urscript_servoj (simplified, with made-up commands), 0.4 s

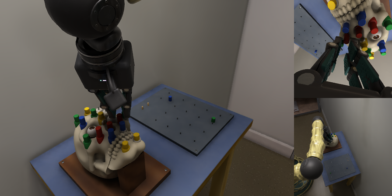R joints 133 11 70 116 -74 -81 131, 573 98 174, 34 -25 -91, 59 81 0, 17. Torso joints 461. Camera 240 244 414, 71 -46 -54, -57 -82 -5
servoj([2.3214, 0.1969, 1.2137, 2.0318, -1.2948, -1.4152, 2.2873])
rq_move(216)
set_torso([0.461])

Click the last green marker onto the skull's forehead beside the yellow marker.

servoj([2.3493, 0.2340, 1.2345, 2.0312, -1.2661, -1.4448, 2.2497])
